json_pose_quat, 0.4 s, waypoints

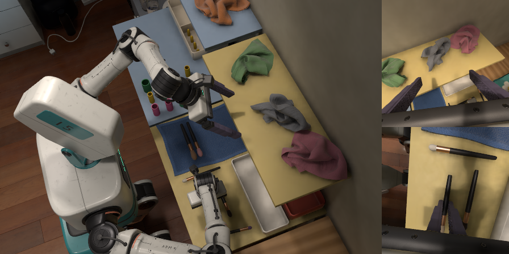R 369 -151 13, 0 0 -100, 100 0 0, 14. L 503 -53 463, 62 -17 -77, -26 -96 0, 128. Base. Camera 267 -600 1515, 9 46 -88, 93 -35 -9
{"right": {"position": [0.369, -0.151, 0.013], "rotation": [0.002, 0.706, 0.708, -0.001], "gripper": 0.014}, "left": {"position": [0.503, -0.053, 0.463], "rotation": [0.044, 0.932, -0.125, 0.338], "gripper": 0.128}, "base": [0.000, 0.000, 0.000]}

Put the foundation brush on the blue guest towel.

{"right": {"position": [0.379, -0.120, 0.051], "gripper": 0.011}}
